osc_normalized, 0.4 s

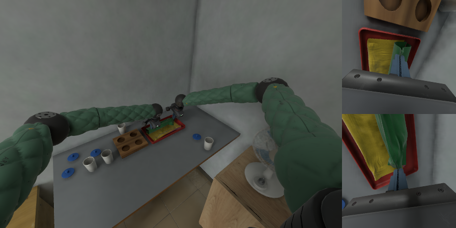R 947 -396 82, 37 9 -92, 90 21 38, 2. L 901 -200 80, 38 9 -92, 90 21 39, 2. Base. Camera 150 -41 743, 75 -31 -59, -38 -92 0

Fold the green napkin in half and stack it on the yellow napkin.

[-0.147, -0.030, -0.143, 0.006, -0.029, 0.001, 0.98, -0.147, -0.035, -0.142, 0.011, -0.034, -0.002, 0.99, 0.000, 0.000, 0.000]
